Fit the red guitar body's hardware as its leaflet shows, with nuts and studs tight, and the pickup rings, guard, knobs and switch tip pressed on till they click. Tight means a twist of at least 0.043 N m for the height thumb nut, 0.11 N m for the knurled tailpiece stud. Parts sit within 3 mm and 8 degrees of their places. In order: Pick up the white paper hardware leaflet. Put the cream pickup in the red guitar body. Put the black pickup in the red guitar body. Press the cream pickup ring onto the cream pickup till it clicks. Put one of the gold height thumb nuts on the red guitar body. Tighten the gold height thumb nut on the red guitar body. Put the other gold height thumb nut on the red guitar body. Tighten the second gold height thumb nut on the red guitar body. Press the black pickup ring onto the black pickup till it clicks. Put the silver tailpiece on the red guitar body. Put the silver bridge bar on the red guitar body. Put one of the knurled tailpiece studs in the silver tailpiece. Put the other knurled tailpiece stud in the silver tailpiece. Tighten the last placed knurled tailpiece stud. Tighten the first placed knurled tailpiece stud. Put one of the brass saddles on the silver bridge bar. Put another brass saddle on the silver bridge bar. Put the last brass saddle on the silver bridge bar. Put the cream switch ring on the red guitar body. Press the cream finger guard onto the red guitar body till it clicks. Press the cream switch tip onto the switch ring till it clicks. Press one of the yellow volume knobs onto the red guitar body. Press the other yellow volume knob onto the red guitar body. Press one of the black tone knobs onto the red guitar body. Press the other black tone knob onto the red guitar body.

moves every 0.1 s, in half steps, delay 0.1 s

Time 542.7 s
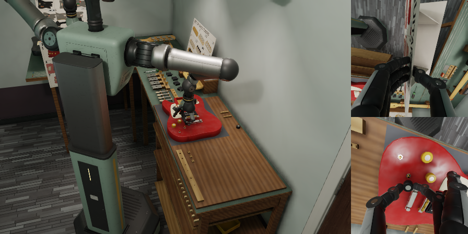C536 R521757598498600501436498577018t500478644i523585642m500514646r477584643e557647543 L351681703497600506459493591000t500509644i523494646m500494646r477494646e299601649

R492500503500424500500
R492504503500434500500
R494506502500452500500
R494506499500472500500
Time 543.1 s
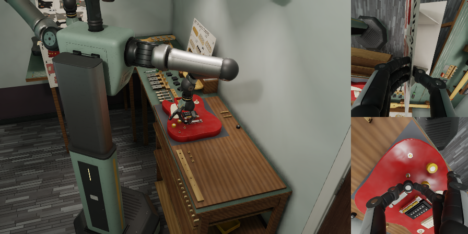C536 R520757599498600501409498542018t500478644i523585642m500514646r477584643e557648544 L351681702497600506459493591000t500509644i523494646m500494646r477494646e299601649

hold
hold
R501498497
hold
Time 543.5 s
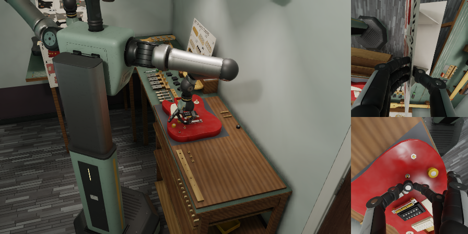C536 R519758599498600501403498526018t500478644i523585642m500514646r477584643e557649545 L351681703497600506459493591000t500509644i523494646m500494646r477494646e299601649

R498500494
R498502489
R497502488
R497502488
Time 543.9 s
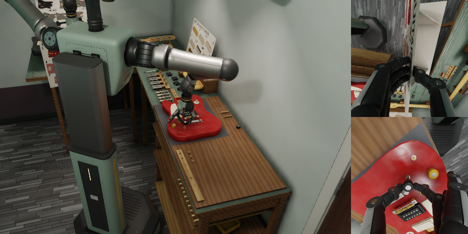C536 R519758598498600501403498526018t500478644i523585642m500514646r477584643e557648545 L351681703497600506459493591000t500509644i523494646m500494646r477494646e299601649

R496504486
R497504488501500502500
R497504492
R498504497
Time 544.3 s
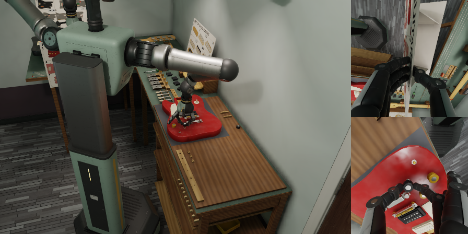C536 R518759596497600501403497526018t500478644i523585642m500514646r477584643e557648543 L351681703497600506459493591000t500509644i523494646m500494646r477494646e299601649

R500506500
R501508502
R500506500
R499504498
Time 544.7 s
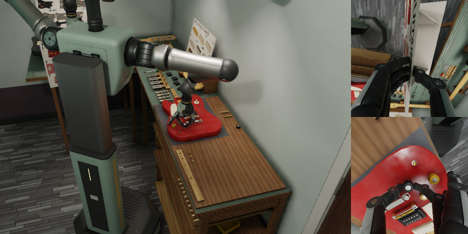C536 R518760596497600501403497526018t500478644i523585642m500514646r477584643e557648543 L351681703497600506459493591000t500509644i523494646m500494646r477494646e299601649

R501506497
R501508497 Lr500515492
R498506497
hold
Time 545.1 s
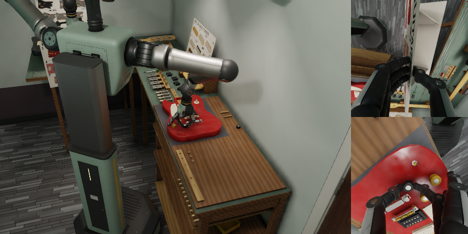C536 R518762596497600501403497526018t500478644i523585642m500514646r477584643e557649544 L351681702497600506459493591000t500509644i523494646m500494646r477494646e299601649

hold
R499498498
hold
hold
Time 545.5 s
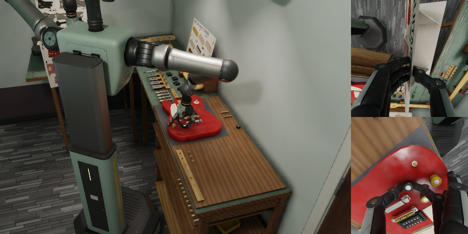C536 R518762596497600501403497526018t500478644i523585642m500514646r477584643e557649544 L351681703497600506459493591000t500509644i523494646m500494646r477494645e299601649

hold
hold
Rt500512496m500480491
hold
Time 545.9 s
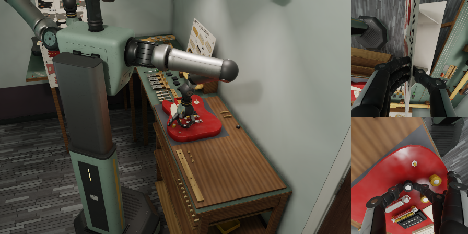C536 R518762596497600501403497526018t500478644i523585642m500514646r477584643e557649544 L351681703497600506459493591000t500509644i523494646m500494646r477494645e299601649

hold
Rt500507498m500489496r500503499
Rt500501500m500499500r500501500
Rt500499500m500501500
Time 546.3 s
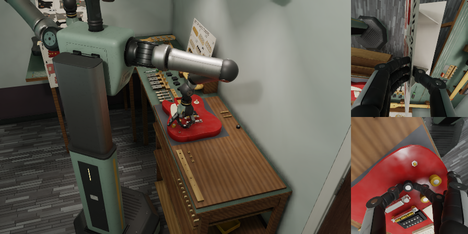C536 R518762596497600501403497526019t500478645i523585642m500514646r477585643e557649544 L351681703497600506459493591000t500509644i523494646m500494646r477494645e299601649

Rr500498501
Rt500499500m500500499r500499500
Rm500501500
Rt500496500i500503498m500505500r500504498
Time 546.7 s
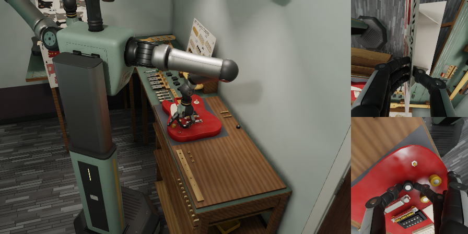C536 R518762596497600501403497526023t500476645i523585642m500516646r477583643e557649544 L351681703497600506459493591000t500509644i523494646m500494646r477494645e299601649

Rt500495500m500505500
Rt500497500i500505497r500505497
Rt500499500i500509494m500504500r500508494
R499494498t500501500i500509493r500506496
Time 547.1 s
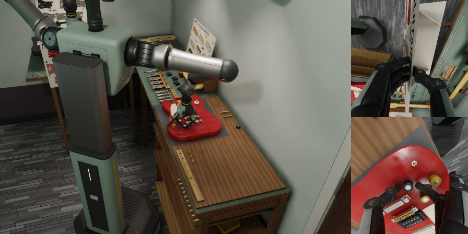C536 R518762596497600501403497526031t500472645i523590640m500521646r477589640e557649544 L351681703497600506459493591000t500509644i523494646m500494646r477494645e299601649

R498482497t500502500r500511491
R502474496i500504497
R507474496t500502500r500508493
R516482495498500494500i500505496r500505495
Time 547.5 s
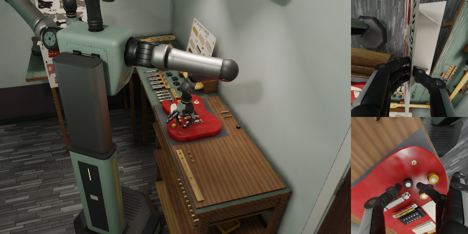C536 R519758595497600501403497526032t500474645i523595636m500523646r477598633e557648542 L351681703497600506459493591000t500509644i523494646m500494646r477494645e299601649

R529492490495500482500i500504496r500503497
R531500489493498478500i500504496
R516506495r500501500
R503510498499500496500i500503498
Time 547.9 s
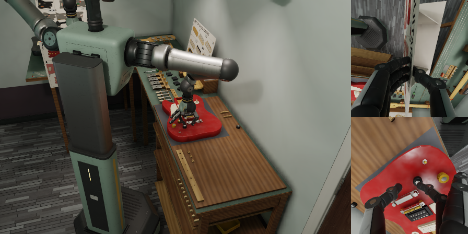C536 R524757594508600498403508525031t500475645i523597634m500523646r477602629e557648544 L351681703497600506459493591000t500509644i523494646m500494646r477494645e299601649

R501514497
R499514498i500504497
R501514497i500504496
R502514496m500503502
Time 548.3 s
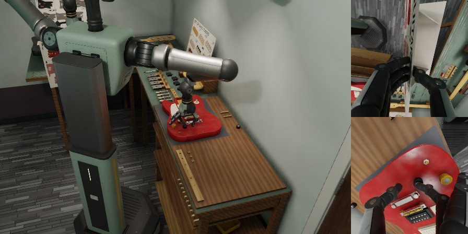C536 R524759594508600498404509525029t500475645i523599632m500521645r477602629e557649545 L351681702497600506459493591000t500509644i523494646m500494646r477494645e299601649

Ri500503497
R505512497m500506504
hold
Rm500507505
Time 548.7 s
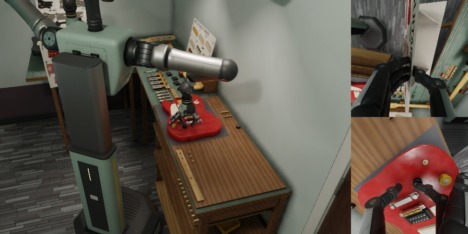C536 R523760594508600498403508525027t500475645i523599632m500520644r477602630e557649545 L351681703497600506459493591000t500509644i523494646m500494646r477494645e299601649

R507504496t500498500m500510505
R507494496i500504496m500511505
R505484497m500511504
R501470497m500510503
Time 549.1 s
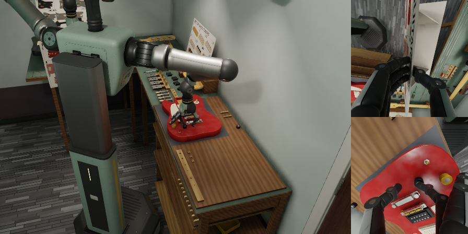C536 R524758594508600498404508525034t500474645i523600632m500525648r477602630e557649545 L351681703497600506459493591000t500509644i523494646m500494646r477494645e299601649

R521468503502504499500m500501500
R568486513504512499500m500495498
R607504521507516503500m500494497
R625512523509518503500
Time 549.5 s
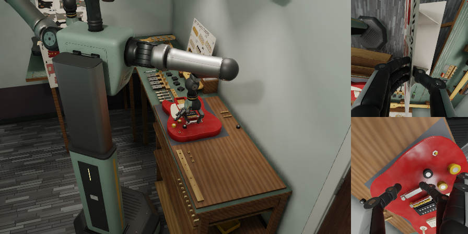C536 R534754596508600500405508531037t500473645i523600632m500528648r477602630e556646540 L351681702497600506459493591000t500509644i523494646m500494646r477494645e299601649

R632516523511520502500
R629516526510522501500
R625514526510520501500
R627514527512520500500
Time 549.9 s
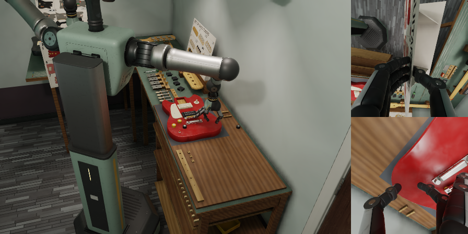C536 R562758602506600506411503545035t500473645i523600632m500525646r477602630e555643536 L351681702497600506459493591000t500509644i523494646m500494646r477494645e299601649

R623516524512520500500
R626518525512522500500
R615518523511520498500e512516547
R587524517508516497500e508518549
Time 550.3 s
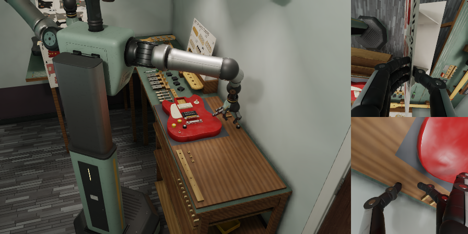C536 R586761607507599512418499557035t500473645i523600632m500525646r477602630e557647543 L351681702497600506459493591000t500509644i523494646m500494646r477494645e299601649

R556520513
R522512500
R503500498502502499500 Lt500478487r500514493
hold
